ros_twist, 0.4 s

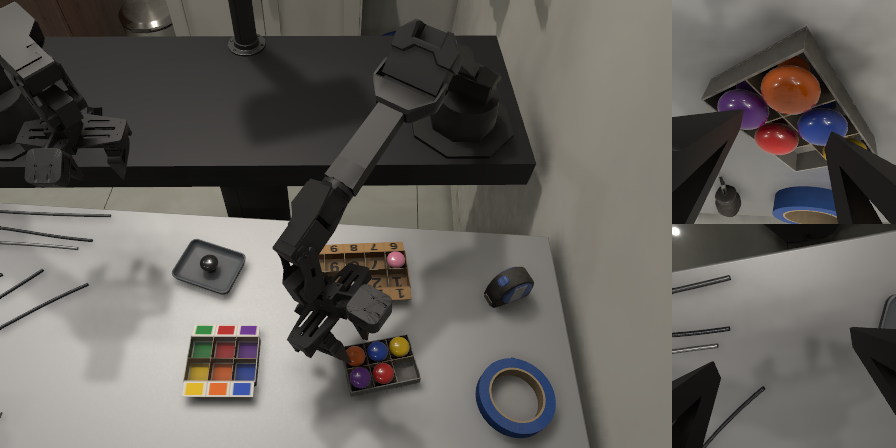R 314 -172 169, -2 2 -100, -1 100 2, 66. L 560 232 56, 29 41 -86, -81 59 1, 42. Camera 865 195 805, -58 1 -82, 1 100 0

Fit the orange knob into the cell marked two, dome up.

right_twist: {linear: {x: 0.000, y: 0.000, z: 0.000}, angular: {x: 0.00, y: 0.00, z: 0.00}}
right_gripper: {position: 0.066}
left_twist: {linear: {x: 0.004, y: -0.004, z: -0.004}, angular: {x: -0.02, y: -0.02, z: 0.00}}
left_gripper: {position: 0.042}
